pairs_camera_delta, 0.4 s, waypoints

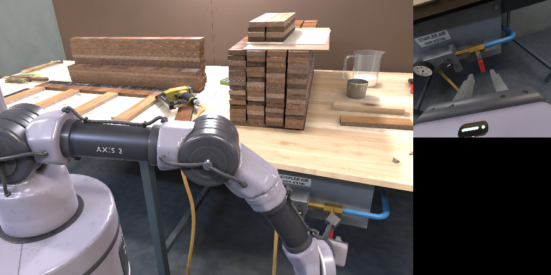R 323 273 882, 43 10 90, 88 15 -44, 45. Camera 1259, -6 -90 -43

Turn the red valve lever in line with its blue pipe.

position x=+33 y=+7 z=+64 rotation rx=-0.2 ry=-2.5 rz=-1.0 grip=-6
